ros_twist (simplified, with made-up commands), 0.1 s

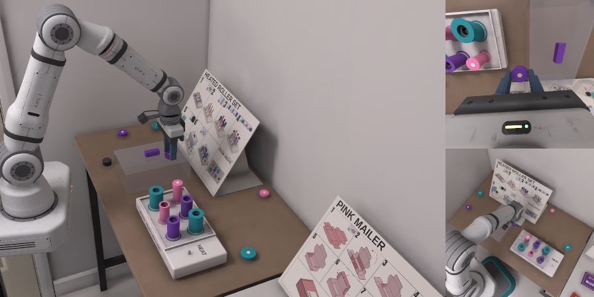R 494 100 155, 0 1 -100, -28 96 1, 35. Base. Camera 349 -1252 1085, 19 81 -56, 98 -19 5

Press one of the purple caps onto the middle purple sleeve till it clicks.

twist: {linear: {x: 0.040, y: -0.245, z: 0.016}, angular: {x: 0.00, y: -0.04, z: -0.09}}
gripper: {position: 0.026}
cmd_vel: {linear: {x: 0.000, y: 0.000}, angular: {z: 0.00}}
